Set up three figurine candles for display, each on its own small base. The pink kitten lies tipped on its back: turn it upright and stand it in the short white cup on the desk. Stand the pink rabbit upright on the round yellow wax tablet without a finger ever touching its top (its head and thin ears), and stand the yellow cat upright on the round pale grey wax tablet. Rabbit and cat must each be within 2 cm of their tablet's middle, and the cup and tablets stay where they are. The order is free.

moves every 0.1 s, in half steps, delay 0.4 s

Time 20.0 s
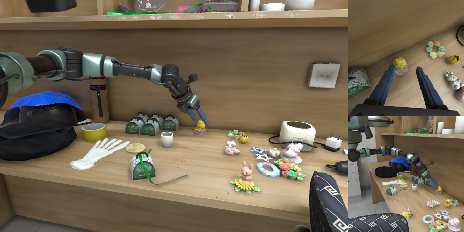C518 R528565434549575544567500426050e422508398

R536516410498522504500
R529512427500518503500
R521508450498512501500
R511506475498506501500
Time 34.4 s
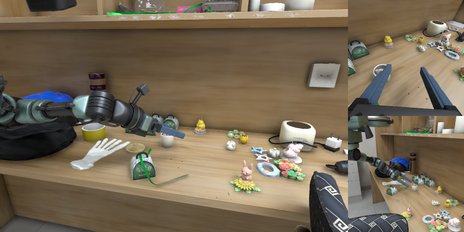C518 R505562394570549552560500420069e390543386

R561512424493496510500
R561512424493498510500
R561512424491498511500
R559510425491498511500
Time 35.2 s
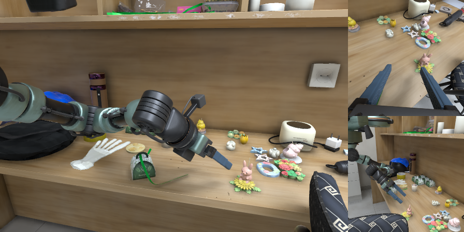C518 R531567360557567547564500423069e447548383

hold
hold
hold
hold
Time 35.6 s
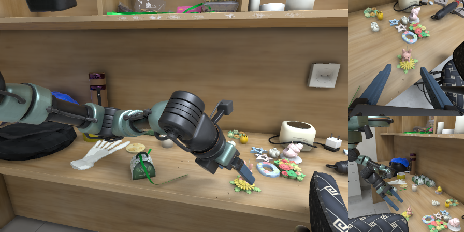C518 R538568351554571545564500423069e457547377

R500502500e496500498
Re492496496
Re490488497
Re490482497
Re489480498
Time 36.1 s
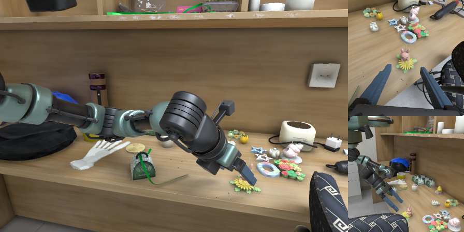C518 R538568351554571545564500423069e457547377

Re488478497
Re488476497
Re488476497
Re489478495
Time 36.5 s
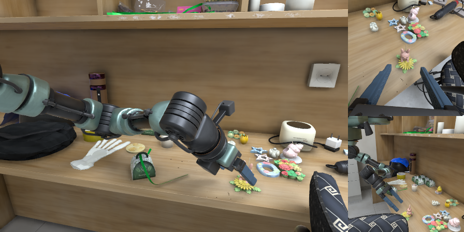C518 R538568351554571545564500423069e455544377

R500500500e490478497
Re493482497
Re496488498
R500498500
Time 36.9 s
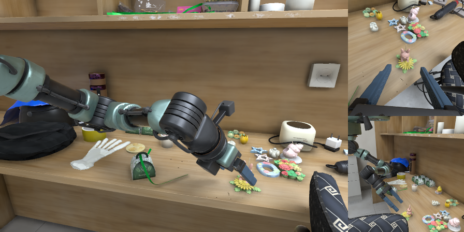C518 R538569351554571545564500423069e452538376

R500498500
hold
hold
R514518512500496500497
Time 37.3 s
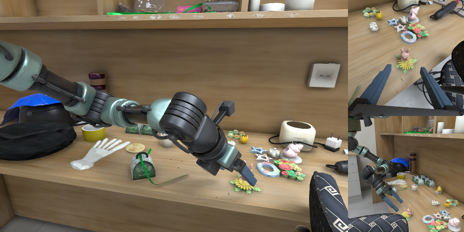C518 R538568351554571545564500423069e451536376

R526536523500490500500
R529538523500492500497
R525534521500496500497
R521528519500498500497
R515520514500500500497
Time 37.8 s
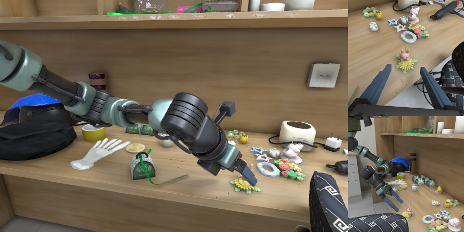C518 R540571353553571547566500425066e452536374

R507510507499500498500
hold
R500500500500500500500
R500500500500500500497
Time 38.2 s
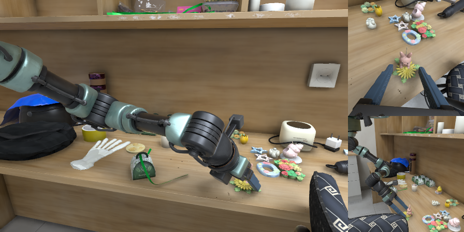C518 R545578357551571549568501427061e453537373

hold
R500498500500500500497
hold
R500500500500500500497
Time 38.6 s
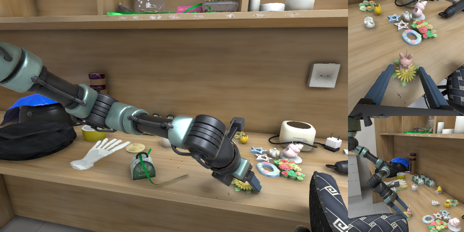C518 R546579358552571548568500427057e453537373

hold
R500500500500500500497
hold
R500500500500500500497
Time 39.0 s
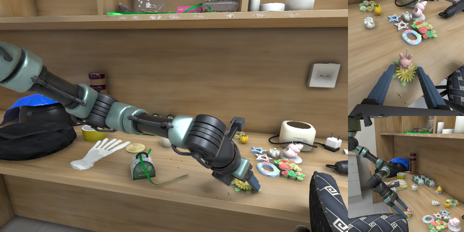C518 R546579358552571548568500427051e453537373

hold
R500500500500500500497
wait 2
R500472500
R496442501
R483426510500502500500
R465426523500504500500
